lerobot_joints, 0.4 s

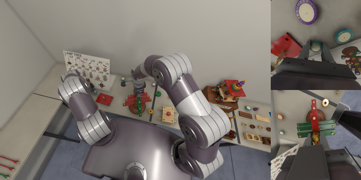R joints -43 31 29 86 0 34 102, 368 96 238, 1 0 -100, -86 -51 -1, 28. L joints 49 71 37 39 22 35 -111, 397 510 19, 15 -14 -98, 69 72 0, 39. Torso joints 859. Base. Camera 7 20 918, 49 13 -86, 25 -97 0
{"right_j1.pos": -42.8, "right_j2.pos": 30.6, "right_j3.pos": 29.5, "right_j4.pos": 86.0, "right_j5.pos": -0.4, "right_j6.pos": 33.5, "right_j7.pos": 102.2, "right_grip.pos": 30, "left_j1.pos": 49.3, "left_j2.pos": 71.4, "left_j3.pos": 37.1, "left_j4.pos": 39.3, "left_j5.pos": 21.6, "left_j6.pos": 34.6, "left_j7.pos": -111.5, "left_grip.pos": 42, "t1.pos": 858.7, "forward.pos": 0.0, "left.pos": 0.0, "turn_left.pos": 0.0}

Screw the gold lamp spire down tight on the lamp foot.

{"right_j1.pos": -42.9, "right_j2.pos": 30.7, "right_j3.pos": 29.6, "right_j4.pos": 85.7, "right_j5.pos": -0.5, "right_j6.pos": 33.9, "right_j7.pos": 154.9, "right_grip.pos": 1, "left_j1.pos": 49.3, "left_j2.pos": 71.5, "left_j3.pos": 37.1, "left_j4.pos": 39.3, "left_j5.pos": 21.6, "left_j6.pos": 34.5, "left_j7.pos": -111.5, "left_grip.pos": 31, "t1.pos": 858.5, "forward.pos": 0.0, "left.pos": -0.1, "turn_left.pos": 0.0}
